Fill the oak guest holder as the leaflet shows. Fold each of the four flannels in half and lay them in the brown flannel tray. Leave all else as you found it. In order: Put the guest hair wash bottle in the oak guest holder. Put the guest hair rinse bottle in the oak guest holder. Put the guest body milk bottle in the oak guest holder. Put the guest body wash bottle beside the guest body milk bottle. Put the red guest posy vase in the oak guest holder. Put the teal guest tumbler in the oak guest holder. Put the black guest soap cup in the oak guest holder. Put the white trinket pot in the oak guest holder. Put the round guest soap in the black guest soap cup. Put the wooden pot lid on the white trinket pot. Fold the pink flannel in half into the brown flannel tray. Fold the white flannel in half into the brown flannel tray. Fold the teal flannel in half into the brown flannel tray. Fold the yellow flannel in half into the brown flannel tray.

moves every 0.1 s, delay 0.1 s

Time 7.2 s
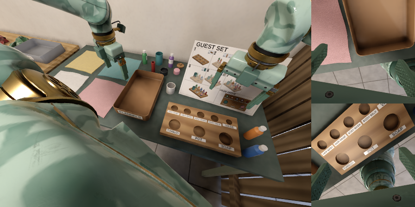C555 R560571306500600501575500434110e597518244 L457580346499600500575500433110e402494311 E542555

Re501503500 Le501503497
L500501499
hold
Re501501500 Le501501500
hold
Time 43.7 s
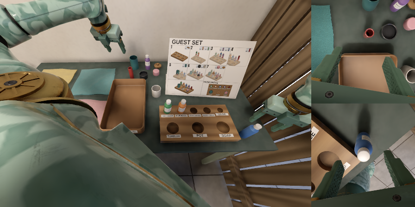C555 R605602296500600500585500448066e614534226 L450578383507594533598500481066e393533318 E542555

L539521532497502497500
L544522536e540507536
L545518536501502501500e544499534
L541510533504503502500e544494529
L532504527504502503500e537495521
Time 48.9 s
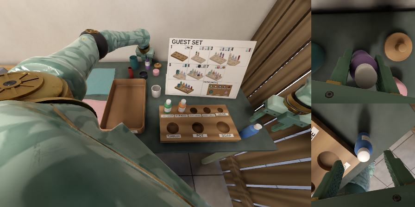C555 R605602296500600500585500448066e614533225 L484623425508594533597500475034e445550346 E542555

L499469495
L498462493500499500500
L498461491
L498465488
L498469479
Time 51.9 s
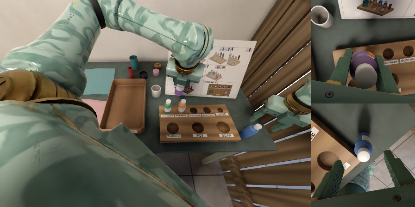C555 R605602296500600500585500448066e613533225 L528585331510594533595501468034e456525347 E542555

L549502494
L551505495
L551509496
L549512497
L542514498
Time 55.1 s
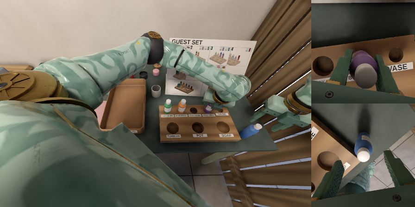C555 R605602296500600500585500448066e613533225 L567618329511594533595500468034e496548335 E542555

hold
hold
L500499500
L500499500500500500521
hold
hold
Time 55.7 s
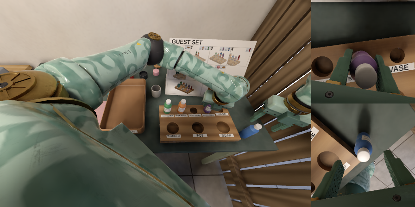C555 R605602296500600500585500448066e613533225 L567619329511594533595500468039e496548335 E542555

hold
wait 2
L499489498
L499478495
L498465492
L497458491500501500500
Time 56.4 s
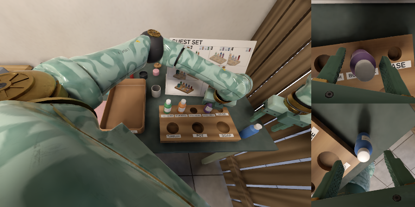C555 R605602296500600500585500448066e613533225 L567615328511594533595500468055e495546336 E542555

L495460492
L493466494
L487475497499499500500
L478482500
L466488502498498501500
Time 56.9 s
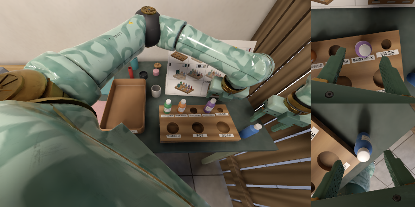C555 R605602296500600500585500448066e613533225 L564596324512594532594500467055e493533338 E542555

L456490503498497501500e466493515
L448491504497497502500e457493516
L445492505497497502500
L444494506498496501500
L446497507498496501500
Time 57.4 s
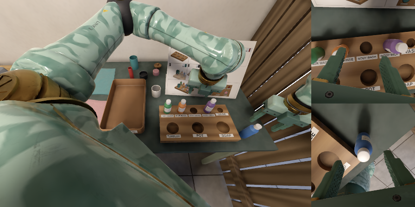C555 R605602296500600500585500448066e613533225 L541591326509595529596499471055e473528345 E542555

L449499508497496502500
L452500510497496502500
L454500513498496501500
L454501517499496501500
L455502521499496501500
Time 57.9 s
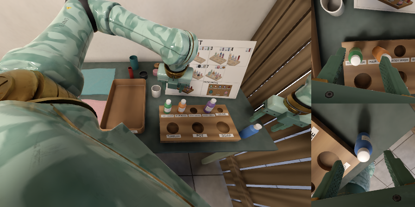C555 R605602296500600500585500448066e613534225 L515590331507596526597499478055e446528347 E542555

L455502525498496501500
L455502527498496501500
L457502529499496501500
L459502531499496501500
L462502532499495501500
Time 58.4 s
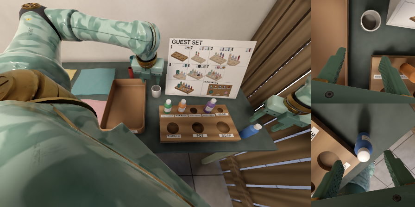C555 R605602296500600500585500448066e614534225 L494591343505597523599499484055e417533339 E542555

L465503532499495501500
L469503532499496501500
L473503532499497501500
L476505532499497500500
L479509536499496500500
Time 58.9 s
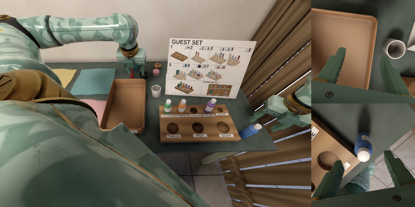C555 R605602296500600500585500448066e614534225 L474593361502598520600500492055e403536330 E542555

L480512540499496500500
L481515543499497501500
L482517543500497501500
L485517540500497500500
L488515535500497500500
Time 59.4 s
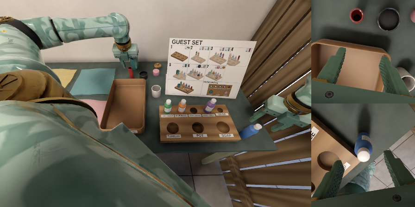C555 R605602296500600500585500448066e614534225 L464599380500598518600500497055e404537331 E542555

L491512526500498500500
L495508517
L498504508
hold
hold
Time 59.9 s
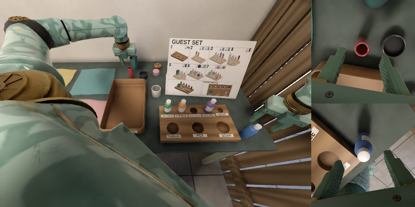C555 R605602296500600500585500448066e614533225 L458606394500599517600500501055e409538334 E542555

hold
R500504499
R500508499
R500515500
R500520500500500500497
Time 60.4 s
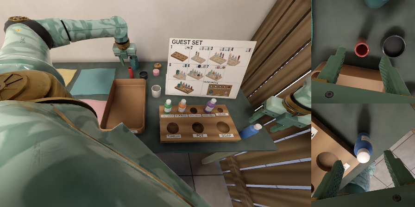C555 R605604296500600500585500448066e614534226 L458606395500598518600500501055e409538334 E542555

R500525500
R500526500500500500496
R500525499
R500523499
R500518500
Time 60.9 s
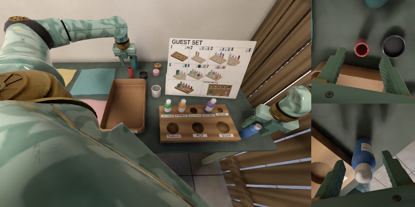C555 R605617296499600500585500448060e612542227 L458606395500598518600500501055e409538334 E542555

R500511500
R500505500
hold
R500500499
hold
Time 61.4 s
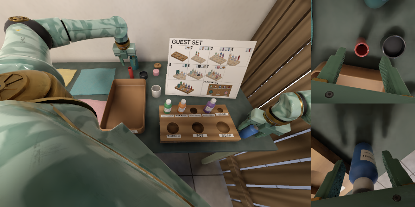C555 R605623296499600500585500448060e612545228 L458606395500598518600500501055e409538334 E542555

R500499499500500500496
hold
R500499500500500500496
hold
R500500500500500500496
hold
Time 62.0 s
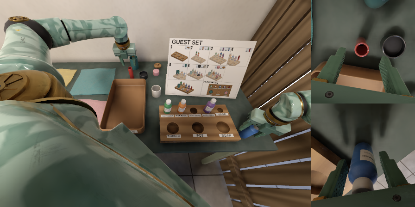C555 R605622296499600500585500448052e612545228 L458606395500598518600500501055e409538334 E542555

R499500499500500500496
hold
R500499499500500500496
R500499500
R500499500500500500496
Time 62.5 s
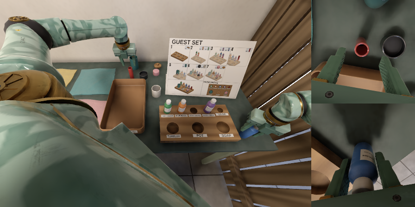C555 R605623296499600500585500448040e612545228 L458606395500598518600500501055e409538334 E542555

hold
R500500500500500500496
hold
R500500500500500499496
hold
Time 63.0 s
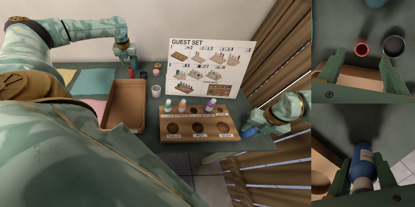C555 R605622296499600500585500448035e612545228 L458606395500598518600500501055e409538334 E542555

R500500499501500500505
hold
R500500500500500500500
hold
hold
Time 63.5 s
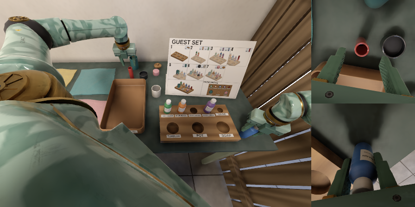C555 R605622296500600500585500448034e612545228 L458606395500598518600500501055e409538334 E542555

R499489500
R499478500500502500500e503491496
R498467501500503500500
R496464500500504500500
R494469501500506499500
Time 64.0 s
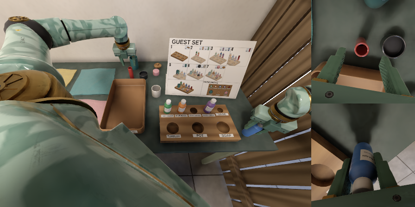C555 R605615296500600500584500446034e613541227 L458606395500598517600500501055e409538334 E542555

R492478501500507500500
R486485503500510500500
R479488504500513500500
R473490505500515500500
R469491505500517500500
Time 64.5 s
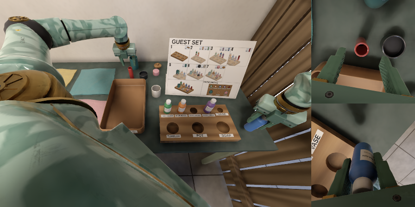C555 R600604297500600500576500435034e612535228 L458606395500598518600500501055e409538334 E542555

R467492506500518500500
R467493506500518500500
R468495507500518500500
R469496507500518500500
R470497508500518500500
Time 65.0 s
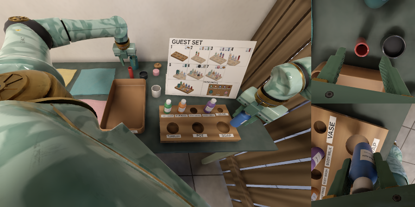C555 R584600300501600500552499415034e608535234 L458606395500598518600500501055e409538334 E542555

R471498508500518500500
R473499510501518500500
R473500512501518501500
R474501513500519501500
R475501513500518500500e483509517
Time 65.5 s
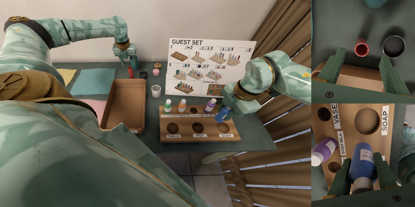C555 R568599305501600500521500402034e601537243 L458606395500598518600500501055e409538334 E542555

R476501514500518499500
R477502515500518500500
R479502516501516500500
R482503515501514500500
R488504514501511500500
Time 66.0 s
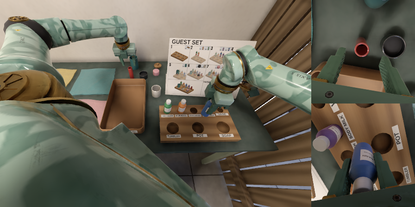C555 R554600314500600500485500401034e591540252 L458605395500598518600500501055e409538334 E542555

R493506513500509500500
R496510513500507500500
R496514513500506500500
R497516512501505500500
R498516511501504500500
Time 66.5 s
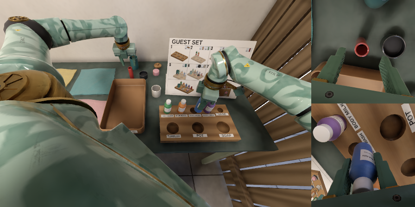C555 R550605321500600499469499405034e582544257 L458605395500598518600500501055e409538334 E542555

R498514508500503500500
R499509506
R499505502
R500501500
R500499499501500499500
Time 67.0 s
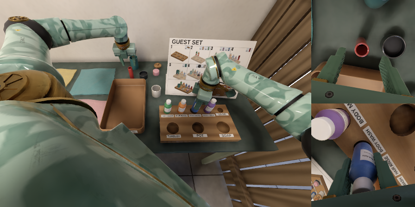C555 R550611326500600499464499407034e577548259 L458606395500598518600500501055e409538334 E542555

hold
R500499500
hold
R499501501
R499502501
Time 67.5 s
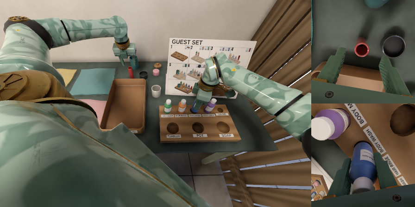C555 R550612326501600500464500407034e577547259 L458606395500598518600500501055e409538334 E542555

R499504501
R500505500
R500505499
R500505499
R500505499
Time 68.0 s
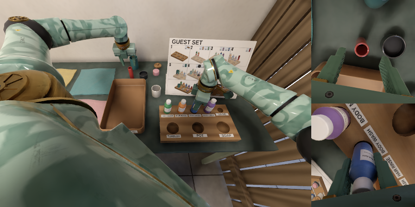C555 R549614326501600500464500407034e576549260 L458606395500598518600500501055e409538334 E542555

R500505500
R500505500
R500505500
R500505499
R500504499
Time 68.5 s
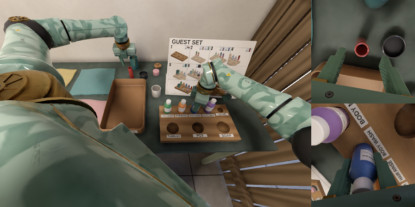C555 R549617326501600500464500407034e575551260 L458606395500598518600500501055e409538334 E542555

R500503499
hold
hold
hold
R499499500500500500522
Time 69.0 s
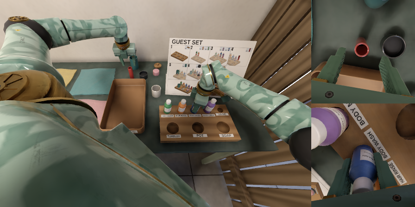C555 R549619326501600500464500407034e575552260 L458606395500598518600500501055e409538334 E542555

hold
hold
hold
hold
hold
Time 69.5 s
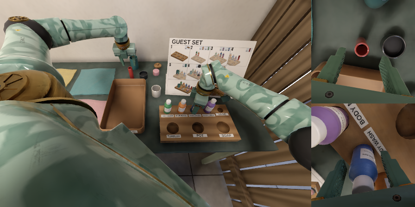C555 R549619326501600500464500407056e575552260 L458606395500598518600500501055e409538334 E542555

R500489499
R501478499499500501500
R501465499
R501459499e507479499
R501460498
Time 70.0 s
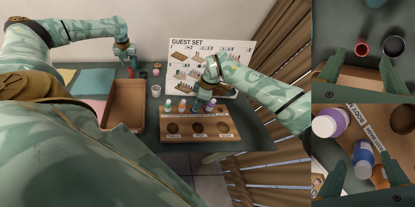C555 R549610326500600499464499407056e577546260 L458606395500598518600500501055e409538334 E542555

R503467496500499500500
R509475489500496500500
R517481481500494500503
R526485471500491500500
R533487463500489501500
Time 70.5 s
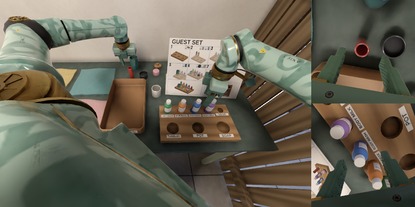C555 R555594320500600500471500404056e585537256 L458606395500598517600500501055e409538334 E542555

R536489460500488501500
R536491459499488500500
R534494460499488500500e532496464
R533496462499489500500
R534498462499489500500
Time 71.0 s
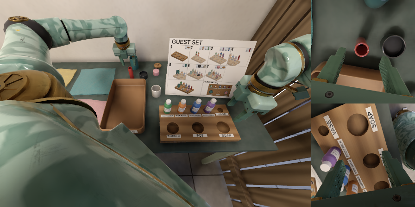C555 R571589302500600500490500401059e605533238 L458606395500598517600500501055e409538334 E542555

R535499461499488500500
R536499460499488500500
R537499458499488500500
R536499459499488500500
R536500459499488500500
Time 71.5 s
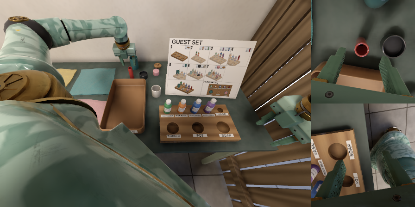C555 R592588279500600500513500401059e618530215 L458606395500598517600500501055e409538334 E542555

R533500462500489500500
R531500465500490500500
R527499470499491500500
R522499475499493500500
R515499483499495500500
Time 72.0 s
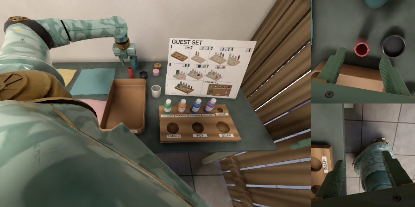C555 R608588262500600500531500405059e622529192 L458606395500598518600500501055e409538334 E542555

R510500489499497500500
R505500494
hold
hold
hold
L500503500
